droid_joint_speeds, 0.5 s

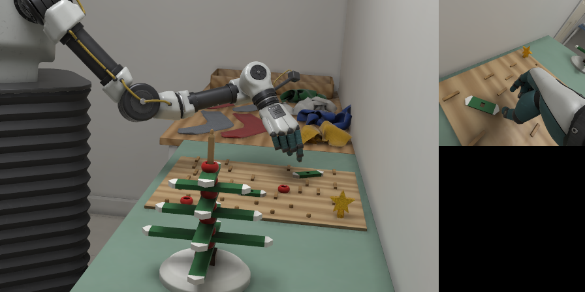R joints 38 19 67 -22 -85 96, 576 -506 79, 32 -6 -94, -17 -99 1, 23, tips 15 20 124, 15 73 125, 6 43 74, -10 40 66, -22 39 60. Torso joints 304. Base. Camera -352 -1721 513, 48 83 -27, 87 -49 5

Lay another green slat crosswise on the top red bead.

[0.00, 0.00, -0.01, 0.00, 0.01, 0.00, 0.75, 0.000, 0.000, 0.000, 0.000, 0.000, 0.000, 0.000, 0.000, 0.000, 0.000, 0.000, 0.000, 0.000, 0.000, 0.000, 0.000, 0.041, 0.020, 0.098]
